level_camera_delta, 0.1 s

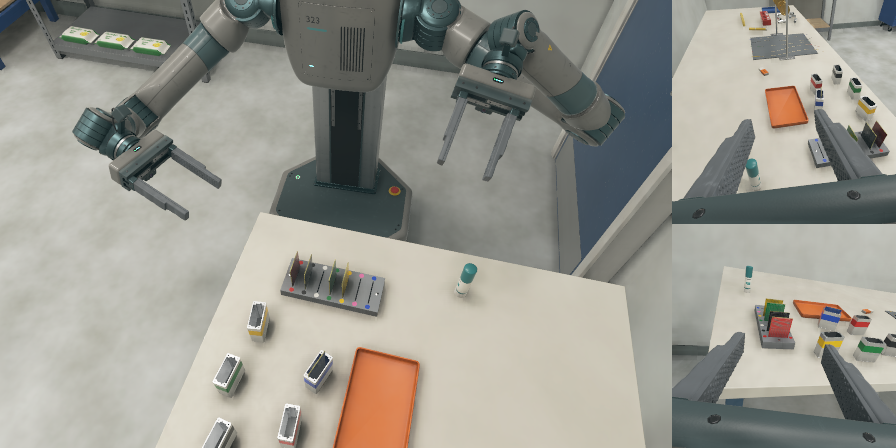R -271 717 605, 84 25 -49, -49 -7 -87, 89. L 221 580 560, -37 42 -83, -93 -12 36, 70. Camera 859, 0 80 60, 100 0 0

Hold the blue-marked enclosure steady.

R541495443505504505500 L462518460510504491500
